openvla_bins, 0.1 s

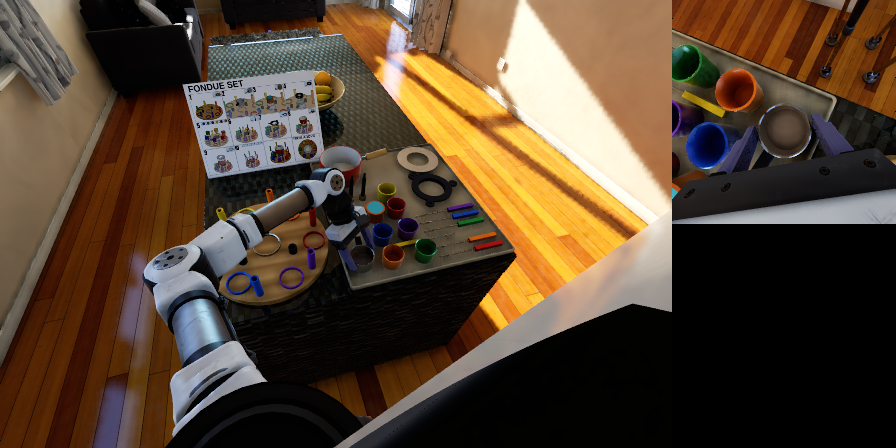R 68 82 807, 39 80 46, -62 60 -51, 74. Base. Camera 1435, 0 -65 -76

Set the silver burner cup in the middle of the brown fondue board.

128 129 129 128 128 128 172 128 128 128
